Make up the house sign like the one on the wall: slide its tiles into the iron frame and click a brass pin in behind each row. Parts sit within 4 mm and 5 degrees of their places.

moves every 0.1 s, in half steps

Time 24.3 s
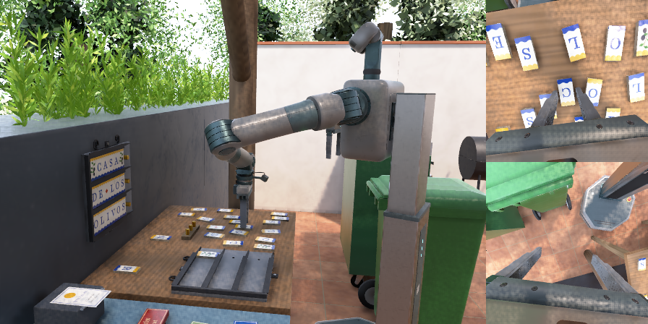C511 R620588763500600500444500417128e703516782 L502641640500600500485500401046e483540564

L502516499
L501508497
hold
hold
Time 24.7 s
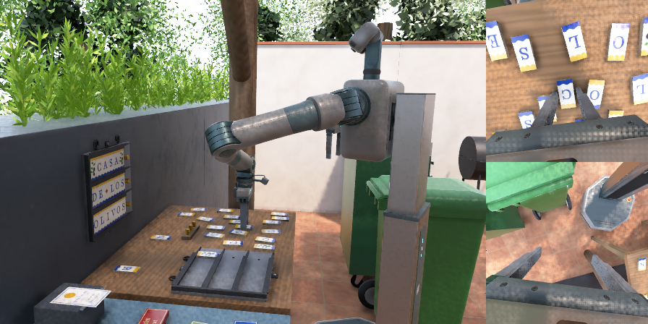C511 R620588763500600500444500417128e703516782 L502643640500600500485500401046e483541565

L501498497501500502460
L501498497501500502460
L501498497500500500460
L500500500500500500490
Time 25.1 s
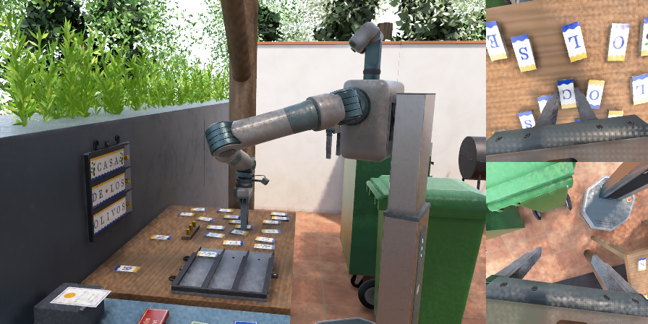C511 R620588763500600500444500417128e703516782 L502643640500600500485500401037e483541564

L500500500500500500490
L500500500500500500490
hold
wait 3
L501482497
